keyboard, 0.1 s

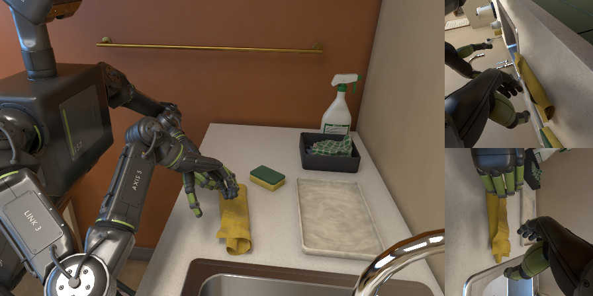R -19 462 620, 36 86 -35, 70 0 71, 76, tips 15 1 124, 21 92 126, 4 93 126, -13 93 122, -27 92 108. L -16 504 786, 87 49 -4, 4 0 100, 41, tips 15 -19 124, 21 -75 125, 4 -75 126, -12 -76 121, -28 -78 109. Base. Camera 1483, 0 46 89, 100 0 0

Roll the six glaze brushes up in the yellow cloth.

R> d4 r1 w2 i2 e2 j1 z17 index 0 -1 0 little 0 1 0 L> d2 r5 w7 q1 j2 x1
